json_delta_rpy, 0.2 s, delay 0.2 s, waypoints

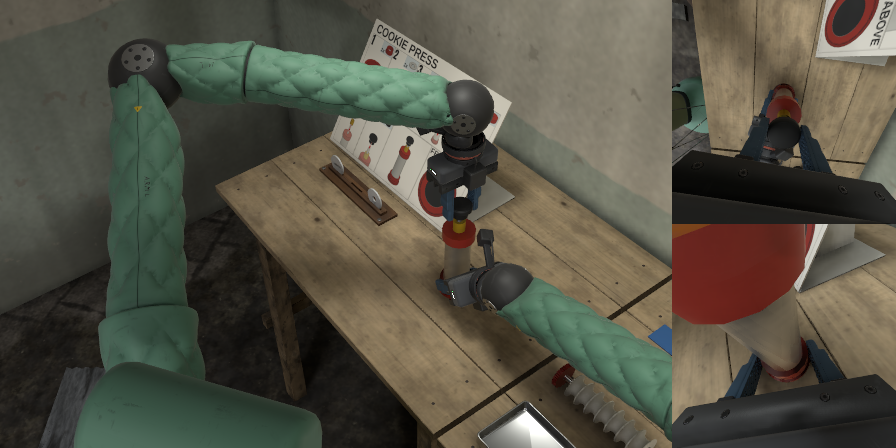R 685 357 26, 14 75 -64, 98 -20 -1, 60. L 686 362 208, 1 0 -100, 100 -8 1, 40. Base. Camera 34 -368 1117, 35 63 -69, 84 -54 -7

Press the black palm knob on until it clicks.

{"right": {"position": {"x": 0.6, "y": 0.2, "z": 0.2}, "rotation": {"roll": -0.2, "pitch": -0.6, "yaw": -0.2}, "grip": 0.46}, "left": {"position": {"x": 0.0, "y": 1.4, "z": 2.0}, "rotation": {"roll": 0.0, "pitch": 0.7, "yaw": 0.1}, "grip": 0.28}, "base": {"forward": -0.1, "left": -0.6, "turn_left": 0.0}}
